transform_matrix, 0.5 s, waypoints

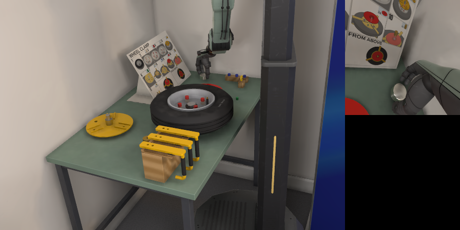R 268 -643 770, 0 0 -100, 56 -83 0, 62, tips 19 16 149, 31 97 150, 8 96 150, -13 48 80. Base. Camera -68 1448 1647, 22 -85 -47, -97 -21 -8
matrix: 0.827 0.562 0.003 0.268 0.562 -0.827 -0.001 -0.643 0.002 0.002 -1.000 0.770; gripper: 0.062; thumb: 0.019 0.016 0.149; index: 0.031 0.097 0.150; middle: 0.008 0.096 0.150; ring: -0.013 0.048 0.080
base: 0.000 0.000 0.000

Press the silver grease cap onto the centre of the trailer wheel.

matrix: 0.827 0.562 -0.005 0.269 0.562 -0.827 -0.003 -0.643 -0.005 -0.001 -1.000 0.761; gripper: 0.044; thumb: 0.019 0.024 0.149; index: 0.031 0.087 0.150; middle: 0.008 0.086 0.150
